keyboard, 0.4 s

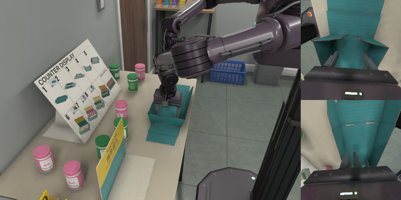R 71 632 1016, -8 95 -29, 97 1 -26, 13. L 74 684 892, 4 99 17, -97 0 26, 76. Base. Camera 712, 0 57 82, 100 0 0

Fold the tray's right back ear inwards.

R> a36 f3 w102 i14 l4 x1 L> f18
